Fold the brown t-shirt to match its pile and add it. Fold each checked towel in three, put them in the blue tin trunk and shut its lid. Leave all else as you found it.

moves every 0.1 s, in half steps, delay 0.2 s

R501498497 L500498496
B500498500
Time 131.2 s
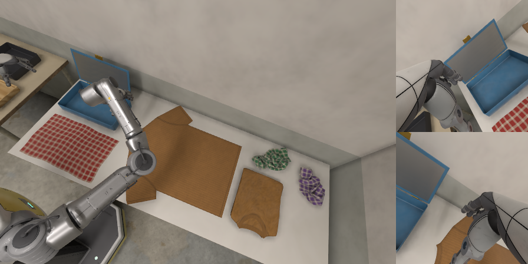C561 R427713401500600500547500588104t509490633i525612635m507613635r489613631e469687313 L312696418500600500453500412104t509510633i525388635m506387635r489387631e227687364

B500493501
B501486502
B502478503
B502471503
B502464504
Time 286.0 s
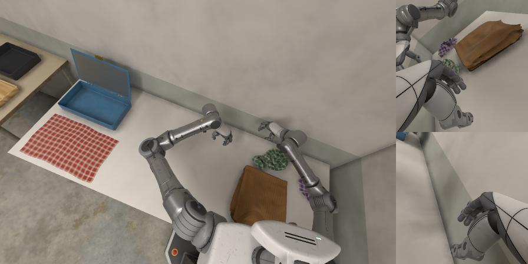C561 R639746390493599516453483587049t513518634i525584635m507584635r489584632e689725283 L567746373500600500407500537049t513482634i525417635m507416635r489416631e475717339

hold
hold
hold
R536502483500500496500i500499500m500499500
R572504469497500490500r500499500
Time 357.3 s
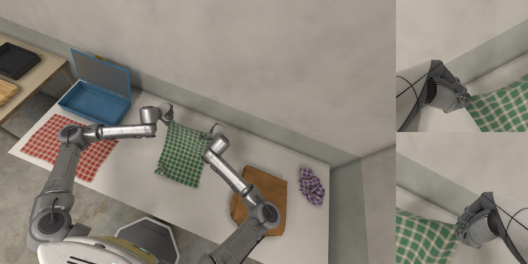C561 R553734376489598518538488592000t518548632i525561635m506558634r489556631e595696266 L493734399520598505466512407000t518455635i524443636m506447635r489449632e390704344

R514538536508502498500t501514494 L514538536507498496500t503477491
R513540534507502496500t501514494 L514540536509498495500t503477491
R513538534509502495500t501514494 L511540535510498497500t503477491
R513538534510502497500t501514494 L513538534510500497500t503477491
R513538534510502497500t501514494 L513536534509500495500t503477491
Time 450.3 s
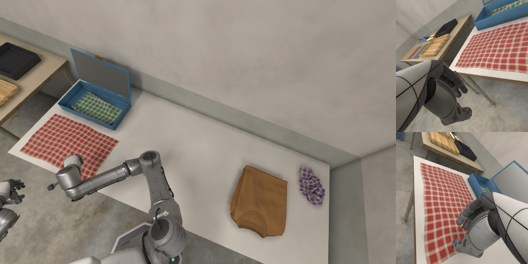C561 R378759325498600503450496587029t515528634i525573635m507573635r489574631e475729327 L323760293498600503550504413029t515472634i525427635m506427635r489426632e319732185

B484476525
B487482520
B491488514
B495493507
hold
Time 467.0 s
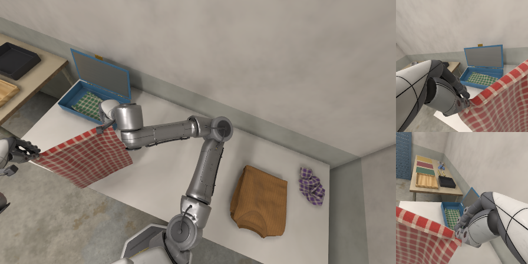C561 R434670350471596497447486584000t518548633i525557635m506557635r489552631e543662342 L381670314518596523541513410000t518455634i524441636m506443635r489448632e333681227

Rt501514494 Lt502482493 B516523443
Rt501514494 Lt502483493 B519525436
Rt501514494 Lt502483493 B521527430
Rt501514494 Lt502483493 B522529425
Rt501514494 Lt502482492 B523531421
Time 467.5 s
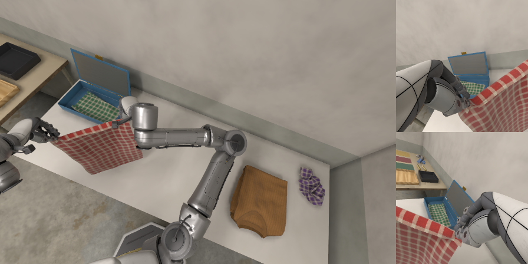C561 R451670357471596503465486593000t518548633i525557635m506557635r489552631e556662329 L392670333523596519522513403000t518455634i524441636m506443635r489448632e328681256

Rt501514494 Lt502482492 B524531419
Rt501514494 Lt502482493 B525532418
Rt501514494 Lt502482493 B525532418
Rt501514494 Lt502482493 B524531418
Rt501514494 Lt502482492 B523530421
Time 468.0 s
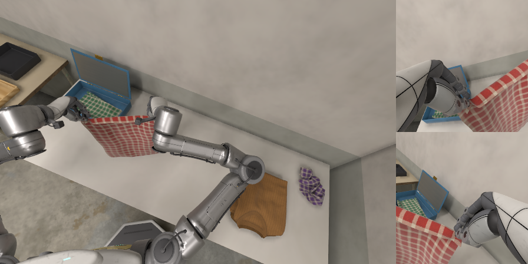C561 R477670362473596512494486599000t518548633i525557635m506557635r489552631e569662304 L414670355527596511493513401000t518455634i524441636m506443635r489448632e330681299

Rt501514494 Lt502482492 B522529425
Rt501514494 Lt502482493 B521528429
Rt501514494 Lt502482493 B520526435
Rt501514494 Lt502482493 B517523442
Rt501514494 Lt502482493 B515520449
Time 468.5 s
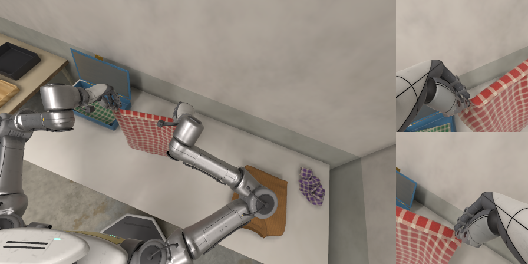C561 R503670358477596519521486597000t518548633i525557635m506557635r489552631e575662277 L440670370529596503466513407000t518455634i524441636m506443635r489448632e345681340

Rt501514494 Lt502482493 B512516457
Rt501514494 Lt502482493 B509513467
Rt501514494 Lt502482493 B506509477
Rt501514494 Lt502482493 B504506486
Rt501514494 Lt502482492
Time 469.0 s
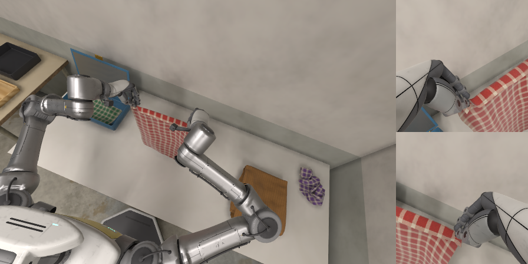C561 R517670353480596522537486592000t518548633i525557635m506557635r489552631e575662259 L457670375529596498451513414000t518455634i524441636m506443635r489448632e360681363

Rt501514494 Lt502482492
Rt501514494 Lt502482492
Rt501514494 Lt502482493
Rt501514494 Lt502482493
Rt501514494 Lt502482493
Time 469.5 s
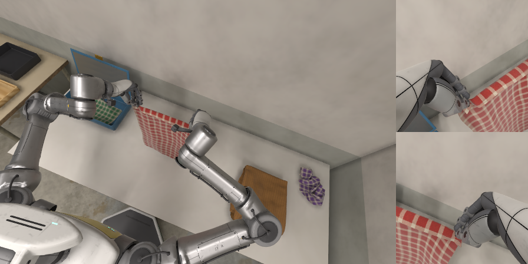C561 R519670352481596522538486591000t518548633i525557635m506557635r489552631e575662257 L459670375529596498450513415000t518455634i524441636m506443635r489448632e362681366

Rt501514494 Lt502482493
Rt501514494 Lt502482493
Rt501514494 Lt502482493
Rt501514494 Lt502482493
Rt501514494 Lt502482493
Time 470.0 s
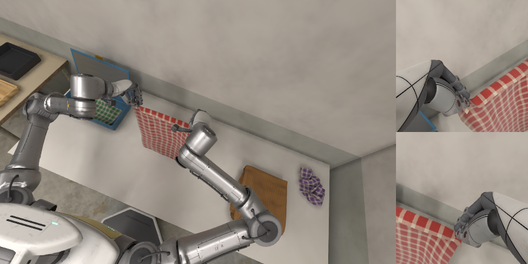C561 R518670353481596522538486591000t518548633i525557635m506557635r489552631e575662257 L459670375529596498450513415000t518455634i524441636m506443635r489448632e362681366

Rt501514494 Lt502482493
Rt501514494 Lt502482492
Rt501514494 Lt502482492
Rt501514494 Lt502482492
Rt501514494 Lt502482493
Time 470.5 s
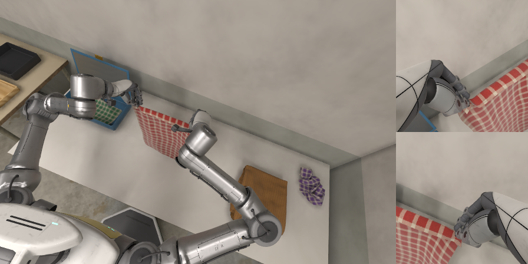C561 R519670353481596522538486591000t518548633i525557635m506557635r489552631e575662257 L459670375529596498450513415000t518455634i524441636m506443635r489448632e362681366

Rt501514494 Lt502482493
Rt501514494 Lt502482493
Rt501514494 Lt502482493
Rt501514494 Lt502482493
Rt501514494 Lt502482493
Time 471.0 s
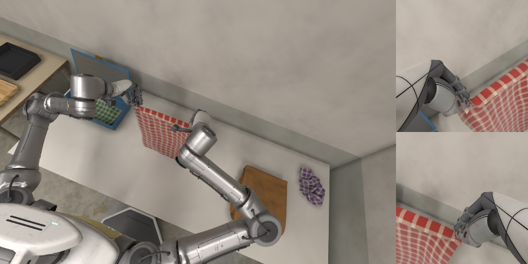C561 R519670353481596522538486591000t518548633i525557635m506557635r489552631e575662257 L459670375529596498450513415000t518455634i524441636m506443635r489448632e362681366

Rt501514494 Lt502482493
R495500496t501514494 L495500496t502482493
R488502486498500501500t501514494 L488502486498500501500t502482493
R480504479t501514494 L480504479t502482492
R475504474496500502500t501514494 L476504476496500502500t502482492e473488496
R475506474496498500500t501514494 L475506474t502482492e461476495
R477506473496498500500t501514494 L475506474496500502500t502482493e466484495
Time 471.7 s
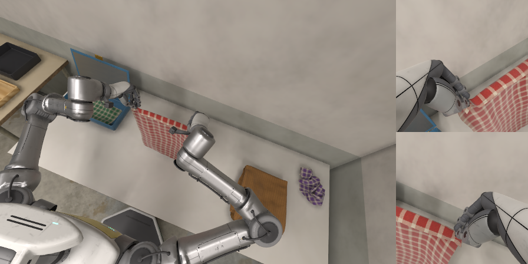C561 R516671350480596521538487592000t518548633i525557635m506557635r489552631e575662257 L456671372529596497450512414000t518455634i524441636m506443635r489448632e360681365

R477506473496500502500t501514494 L478506475496500502500t502482493
R478504475495500503500t501514494 L479506477496500502500t502482493
R478506475t501514494 L479506477497500504500t502482493
R478506475496500500500t501514494 L478506475497500504500t502482493
R478506475496500500500t501514494 L477506473495500503500t502482493
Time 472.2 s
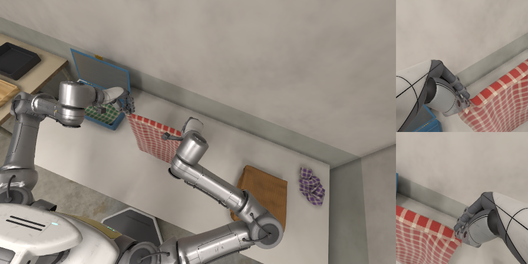C561 R510673343479596518538491592000t518549633i525557635m506557635r489552631e575661256 L451674366527596494450509414000t518455634i524441636m506443635r489448632e353678364

R478506475496498502500t501514494 L477506473t502482493
R479506477496498502500t501514494 L480504479496500502500t502482493
R488502486t501514494 L487502489t502482492
Rt501514494 L495500496t502482492
Rt501514494 Lt502482492
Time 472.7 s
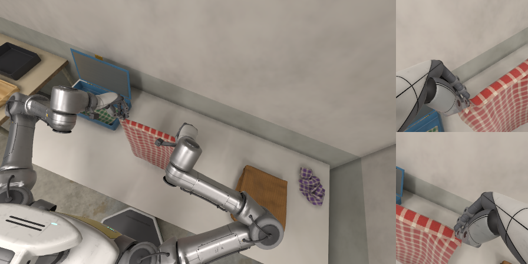C561 R505675338478596515537494593000t518549633i525557635m506557635r489552631e575660256 L446675361525596492450506414000t518455634i524441636m506443635r489448632e349678363

Rt501514494 Lt502482493
Rt501514494 Lt502482493
Rt501514494 Lt502482493
Rt501514494 Lt502482493
Rt501514494 Lt502482493
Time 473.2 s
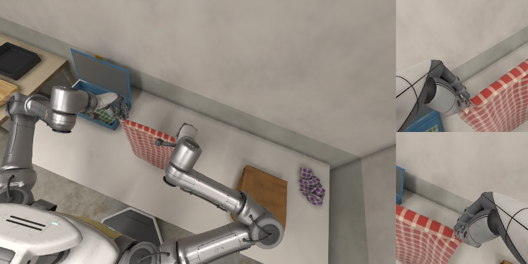C561 R505675337478596514537495593000t518549633i525557635m506557635r489552631e575660256 L446675360525596491450505414000t518455634i524441636m506443635r489448632e348678363

Rt501514494 Lt502482493
Rt501514494 Lt502482493
Rt501514494 Lt502482493
Rt501514494 Lt502482492
Rt501514494 Lt502483492
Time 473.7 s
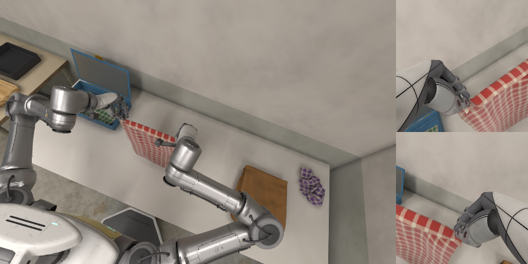C561 R505675337478596514537495593000t518549633i525557635m506557635r489552631e575659256 L446675360525596491450505414000t518455634i524441636m506443635r489448632e348678363

Rt501514494 Lt502482492
Rt501514494 Lt502482493
Rt501514494 Lt502482493
Rt501514494 Lt502482493
Rt501514494 Lt502482493
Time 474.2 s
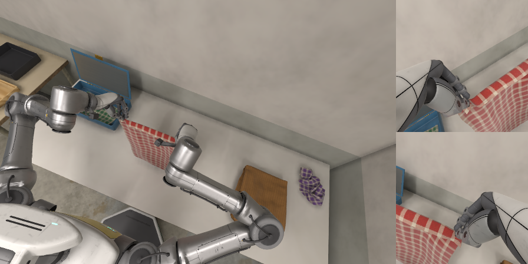C561 R505675337478596514537495593000t518549633i525557635m506557635r489552631e575659256 L446675360525596491450505414000t518455634i524441636m506444635r489448632e348678363

Rt501514494 Lt502482493
Rt501514494 Lt502482493
Rt501514494 Lt502482493
Rt501514494 Lt502482493
Rt501514494 Lt502482493
Rt501514494 Lt502482493
